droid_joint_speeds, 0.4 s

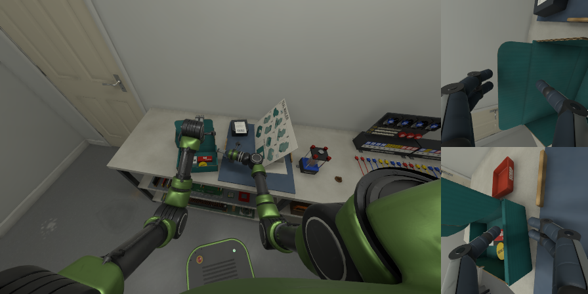R joints 10 4 84 89 -64 63, 640 -137 81, 66 45 -60, -11 -74 -67, 46, tips 0 -32 146, 12 31 147, -12 31 146. L joints -26 26 100 -6 -99 11, 704 -34 276, 90 -20 -40, -39 9 -92, 72, tips 0 45 146, 12 -44 147, -12 -44 147. Torso joints 644. Base. Head -12 52. Camera 108 -17 843, 60 -13 -79, -21 -98 0

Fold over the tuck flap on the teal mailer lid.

[0.00, 0.01, -0.07, 0.03, 0.00, -0.07, 0.64, 0.000, 0.000, 0.000, 0.000, 0.000, 0.000, 0.000, 0.000, 0.000, 0.02, 0.10, -0.19, 0.02, 0.04, 0.01, 0.43, 0.000, 0.000, 0.000, 0.000, 0.000, 0.000, 0.000, 0.000, 0.000, 0.000, 0.000, 0.000, 0.000, 0.00, 0.00]
